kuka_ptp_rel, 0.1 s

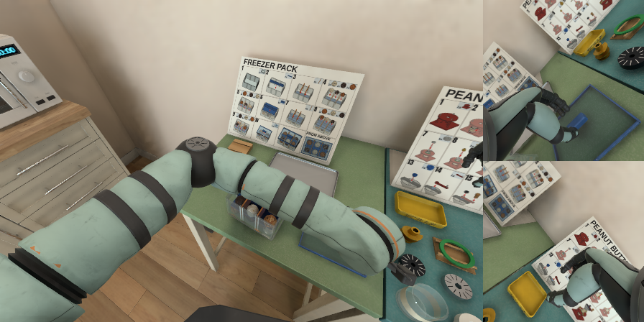R joints 129 105 -122 117 -120 63 -146, 482 -403 191, 0 0 -100, 99 -17 0, 26, tips 12 13 105, 13 65 105, 5 37 62. L joints 92 6 -81 99 77 -107 131, 371 -173 47, 0 0 -100, -96 29 0, 29, tips 12 -18 104, 20 -60 105, 6 -61 105. Torso joints 234. Base. Camera 148 13 500, 67 15 -72, 19 -98 -3

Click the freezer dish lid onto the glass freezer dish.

R: GRIP(25.8)
L: PTP_REL {A1 -0.86, A2 -0.17, A3 -0.75, A4 -0.24, A5 -1.24, A6 0.61, A7 -0.10}
L: GRIP(19.1)
L: SET_thumb({thumb_x 0.0, thumb_y -1.0, thumb_z 0.0})
